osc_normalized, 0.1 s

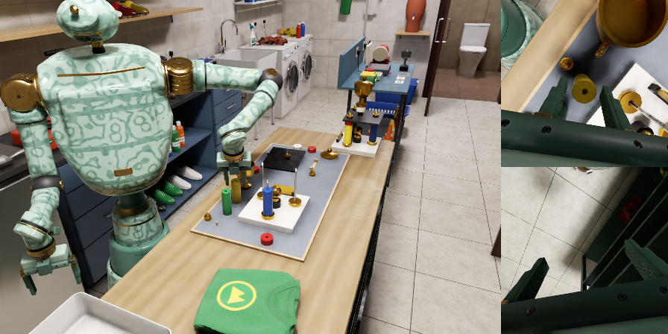R 374 -235 806, 0 0 -100, 0 100 0, 110. L 244 363 957, -28 9 -95, 31 95 0, 47. Base. Camera 1295 78 1581, -84 27 -46, 32 95 -3

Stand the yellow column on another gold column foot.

[0.000, 0.000, 0.000, 0.000, 0.000, 0.000, -1.00, 0.000, 0.000, -0.030, 0.000, 0.000, 0.000, 0.15, 0.000, 0.000, 0.000]
